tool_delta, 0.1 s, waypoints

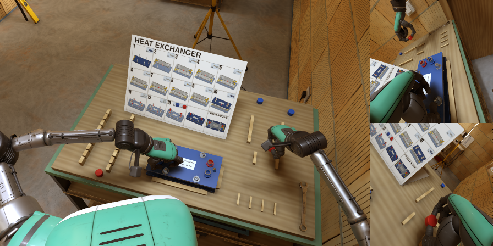R 318 784 474, 1 100 0, -8 0 100, 10, tips 18 29 107, 18 63 108, 7 44 68, -10 40 59, -21 40 54. L -34 816 415, 0 100 0, -98 0 -18, 10, tips 18 -29 106, 17 -66 108, 6 -44 74, -10 -40 66, -21 -39 59. Base. Camera 907, 3 81 59, 100 -4 0

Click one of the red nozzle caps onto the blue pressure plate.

R622490501500502415490t500505498i501493497m500500497r500501498l500501498 L500500501500500500499t500500500i500500501m500500499r500499500l500500500 B500500500
